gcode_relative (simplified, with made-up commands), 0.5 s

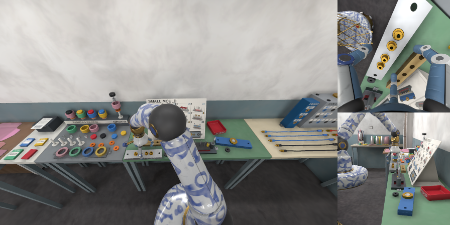R 446 259 47, -1 0 -100, 100 -9 -1, 100, tips 0 -61 147, 49 28 146, -49 28 147. Base. Camera 24 141 702, 76 -9 -65, -11 -99 0

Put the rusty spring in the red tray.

G91 G1 X0.3 Y-6.7 Z8.0 A0.0 B0.0 C-0.5 S80.4
M100 (thumb) 0.0 10.6 0.1
M100 (index) -9.7 -5.0 -0.1
M100 (middle) 9.0 -5.1 0.2
